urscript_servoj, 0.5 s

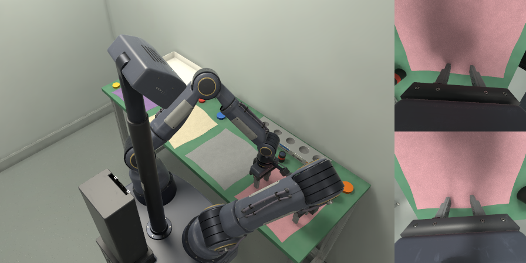R joints 25 29 14 115 -43 40 -65, 398 -295 870, 0 1 -100, 100 -6 0, 46. L joints -30 59 12 90 -35 50 -28, 411 -96 869, 0 0 -100, -100 6 0, 46. Torso joints 530. Base. Camera -311 -542 2002, 46 53 -72, 74 -67 -2
servoj([0.4380, 0.5124, 0.2403, 2.0125, -0.7565, 0.6906, -1.1306]) # right
rq_move(148) # right
servoj([-0.5321, 1.0341, 0.2152, 1.5779, -0.6144, 0.8730, -0.4916]) # left
rq_move(148) # left
set_torso([0.530])
set_base([0.000, 0.000, 0.0000])

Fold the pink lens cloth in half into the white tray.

servoj([0.4337, 0.5413, 0.2227, 2.0114, -0.7794, 0.6647, -1.1137]) # right
servoj([-0.5305, 1.0554, 0.2069, 1.5760, -0.6221, 0.8538, -0.4878]) # left
